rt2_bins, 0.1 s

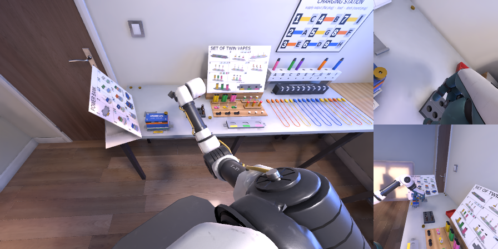R 576 -357 120, 0 0 -100, 97 -26 0, 19, tips 15 23 124, 15 70 125, 6 43 74, -10 40 66, -21 39 60. Base. Head -32 47. Camera 77 -46 646, 55 -36 -75, -53 -85 2

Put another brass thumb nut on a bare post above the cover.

0 124 118 128 128 128 142 203 128 128 128 128 128 128 128 128 128 128 128 128 128 128 128 128 128 128 128 128
